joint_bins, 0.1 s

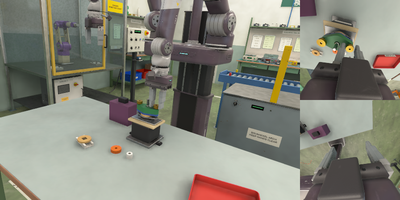R joints 36 9 19 113 -1 38 -36, 324 -384 369, 0 -1 -100, 0 -100 1, 94. L joints -13 37 32 101 0 9 -160, 390 111 170, 1 0 -100, -13 99 0, 31. Torso joints 879. Base. Camera 1004 556 438, -75 -59 -31, -63 77 7

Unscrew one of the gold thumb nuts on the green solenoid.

128 128 128 128 128 128 128 255 128 128 128 128 127 129 119 35 128 128 128 128
